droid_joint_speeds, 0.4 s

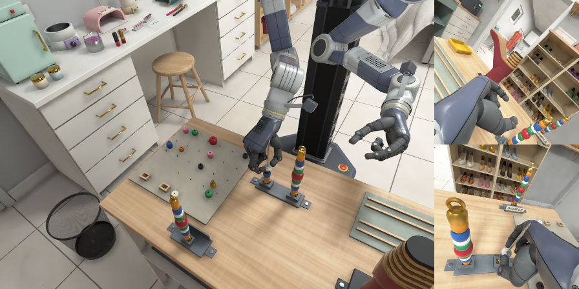R joints -51 34 26 78 -33 -72 55, 564 46 80, 14 28 -95, 91 -42 0, 8, tips 17 30 108, 18 61 108, 6 45 65, -10 43 57, -22 41 52. L joints 90 -35 -42 118 57 -54 0, 473 235 174, 78 -60 -18, -61 -79 0, 21, tips 16 -21 125, 15 -72 125, 7 -44 74, -10 -40 66, -22 -39 60. Torso joints 555. Base. Camera 992 237 652, -55 -45 -71, -55 83 -9

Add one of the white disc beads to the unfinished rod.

[0.00, -0.03, 0.00, -0.02, 0.00, 0.05, 0.03, 0.89, 0.001, -0.016, 0.004, -0.001, 0.017, 0.005, 0.000, 0.000, 0.000, 0.000, 0.000, 0.000, 0.000, 0.000, 0.000, 0.00, 0.00, 0.00, 0.00, 0.00, 0.00, 0.00, 0.78, 0.000, 0.000, 0.000, 0.000, 0.000, 0.000, 0.000, 0.000, 0.000, 0.000, 0.000, 0.000, 0.000, 0.000, 0.000, 0.000, 0.000, 0.000, 0.000]
